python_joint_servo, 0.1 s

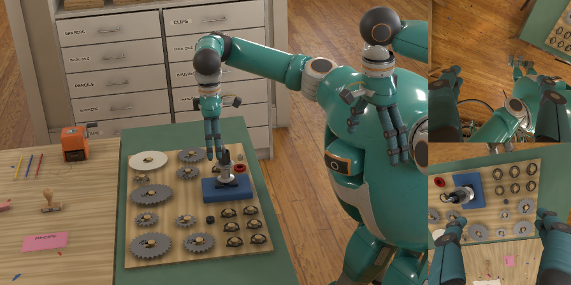R joints 103 78 -58 117 109 -101 -1, 413 -224 255, 0 1 -100, 40 92 1, 121, tips 0 -68 147, 12 71 147, -12 71 147. L joints 27 137 27 96 -36 111 -56, 302 320 470, 0 0 -100, 0 -100 0, 126, tips 0 75 145, 12 -74 147, -12 -74 147. Torso joints 440. Base. Camera 1024 1226 1092, -34 -81 -47, -90 42 -7
right.servo_j([1.795, 1.368, -1.013, 2.037, 1.900, -1.754, -0.019])
right.gripper.move(0.121)
right.move_thumb(0.000, -0.068, 0.147)
right.move_index(0.012, 0.071, 0.147)
right.move_middle(-0.012, 0.071, 0.147)
left.servo_j([0.477, 2.389, 0.478, 1.682, -0.624, 1.935, -0.983])
left.gripper.move(0.126)
left.move_thumb(0.000, 0.075, 0.145)
left.move_index(0.012, -0.074, 0.147)
left.move_middle(-0.012, -0.074, 0.147)
torso.move(0.440)
base.move(0.000, 0.000, 0.000)

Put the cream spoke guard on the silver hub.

right.servo_j([1.724, 1.504, -0.999, 1.979, 1.883, -1.751, -0.092])
right.gripper.move(0.126)
right.move_thumb(0.000, -0.079, 0.143)
right.move_index(0.012, 0.078, 0.145)
right.move_middle(-0.012, 0.078, 0.145)
